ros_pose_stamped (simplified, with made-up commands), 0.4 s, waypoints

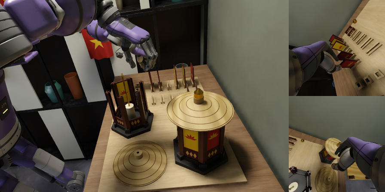R 541 -14 324, 0 0 -100, 94 -34 0, 34, tips 15 22 124, 21 72 125, 4 71 125, -12 72 122. L 543 349 145, 0 37 -93, -100 2 1, 7, tips 15 -31 125, 16 -63 125, 6 -43 74, -10 -40 66. Base. Camera 588 -561 564, -8 84 -54, 99 0 -15
right_pose: {position: {x: 0.5414, y: -0.0137, z: 0.3242}, orientation: {x: 0.818, y: 0.575, z: -0.001, w: 0.000}}
right_gripper: {position: 0.0343}
right_thumb: {thumb_x: 0.0146, thumb_y: 0.0223, thumb_z: 0.1239}
right_index: {index_x: 0.0209, index_y: 0.0718, index_z: 0.1252}
right_middle: {middle_x: 0.0041, middle_y: 0.0715, middle_z: 0.1249}
right_ring: {ring_x: -0.0124, ring_y: 0.0723, ring_z: 0.1217}
left_pose: {position: {x: 0.5428, y: 0.3487, z: 0.1446}, orientation: {x: -0.687, y: 0.702, z: 0.135, w: 0.133}}
left_gripper: {position: 0.0075}
left_thumb: {thumb_x: 0.0151, thumb_y: -0.0305, thumb_z: 0.1247}
left_index: {index_x: 0.0157, index_y: -0.0626, index_z: 0.1253}
left_middle: {middle_x: 0.0059, middle_y: -0.0433, middle_z: 0.0744}
left_ring: {ring_x: -0.0101, ring_y: -0.0401, ring_z: 0.0661}
base: {forward: 0.0000, left: 0.0000, turn_left: 0.000}

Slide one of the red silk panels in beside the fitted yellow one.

right_pose: {position: {x: 0.5411, y: -0.0136, z: 0.3240}, orientation: {x: 0.818, y: 0.575, z: -0.001, w: 0.000}}
right_gripper: {position: 0.0346}
right_thumb: {thumb_x: 0.0146, thumb_y: 0.0220, thumb_z: 0.1239}
right_middle: {middle_x: 0.0041, middle_y: 0.0718, middle_z: 0.1247}
right_ring: {ring_x: -0.0124, ring_y: 0.0720, ring_z: 0.1217}
left_pose: {position: {x: 0.5441, y: 0.3514, z: 0.1371}, orientation: {x: -0.695, y: 0.693, z: 0.137, w: 0.135}}
left_gripper: {position: 0.0080}
left_thumb: {thumb_x: 0.0152, thumb_y: -0.0303, thumb_z: 0.1247}
left_index: {index_x: 0.0155, index_y: -0.0624, index_z: 0.1253}
left_middle: {middle_x: 0.0057, middle_y: -0.0436, middle_z: 0.0737}
left_ring: {ring_x: -0.0101, ring_y: -0.0406, ring_z: 0.0659}
base: {forward: 0.0000, left: -0.0001, turn_left: 0.000}
